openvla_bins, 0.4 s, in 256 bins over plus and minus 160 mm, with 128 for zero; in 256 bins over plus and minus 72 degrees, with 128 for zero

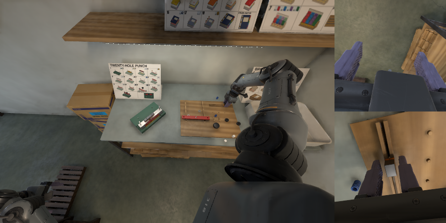R 503 -64 955, 0 53 85, -5 85 -53, 30. L -537 406 526, 0 53 85, 0 -85 53, 94. Base. Camera 812, 0 -53 -85

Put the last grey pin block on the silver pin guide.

128 130 130 128 128 128 1 128 128 128 128 128 128 255 128 128 128
